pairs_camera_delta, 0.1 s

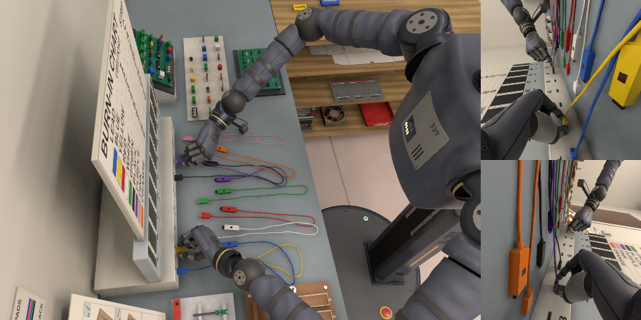R -163 -2 1116, -86 42 30, 16 76 -63, 2, tips 14 35 125, 15 59 127, 7 45 64, -10 43 56, -22 42 51. L -149 228 974, -84 33 44, 13 90 -43, 3, tips 14 -33 125, 16 -57 127, 7 -45 63, -10 -43 56, -22 -42 51. Base. Camera 992, 2 -53 -85

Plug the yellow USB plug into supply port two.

R: position x=-5 y=+2 z=+0 rotation rx=+0.9 ry=+0.1 rz=-0.1 grip=-2 thumb thumb_x=+3 thumb_y=+27 thumb_z=-10 index index_x=+5 index_y=-27 index_z=-11 middle middle_x=+0 middle_y=+0 middle_z=+0 ring ring_x=+0 ring_y=+0 ring_z=+0 little little_x=+0 little_y=-1 little_z=+0 | L: position x=-8 y=+2 z=+0 rotation rx=+0.0 ry=-0.3 rz=+0.0 grip=-3 thumb thumb_x=+2 thumb_y=-29 thumb_z=-12 index index_x=+5 index_y=+28 index_z=-12 middle middle_x=+0 middle_y=+0 middle_z=+0 ring ring_x=+0 ring_y=+0 ring_z=+0 little little_x=+1 little_y=+1 little_z=+0 | base forward=+0 left=+0 turn_left=+0.0
